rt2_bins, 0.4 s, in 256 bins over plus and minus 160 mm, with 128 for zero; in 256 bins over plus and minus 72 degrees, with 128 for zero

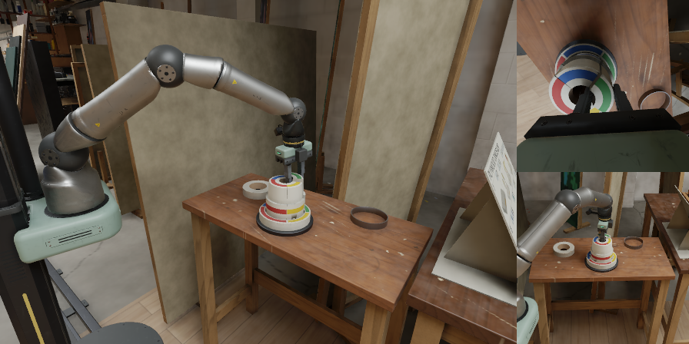R 629 -294 141, 9 0 -100, 100 -5 9, 38. Base. Camera 27 -936 502, 54 76 -36, 81 -58 0

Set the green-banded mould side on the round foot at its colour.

0 126 128 121 128 128 128 255 128 128 128
